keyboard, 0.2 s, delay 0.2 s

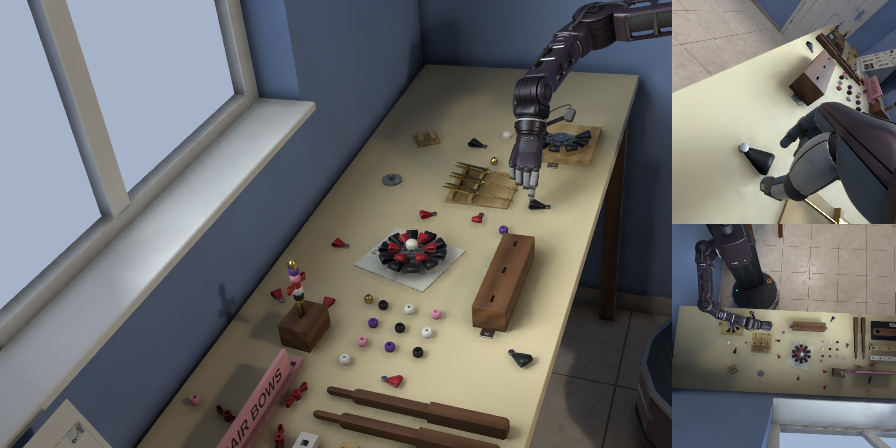R 290 979 1514, 0 100 0, -32 0 -95, 24, tips 12 14 105, 13 64 105, 5 36 62, -8 34 55, -18 33 50. Base. Camera 1021, -7 55 83, 99 13 0

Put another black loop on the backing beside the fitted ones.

> d2 f6 s4 k1 x4 thumb 0 4 0 index 0 -5 0
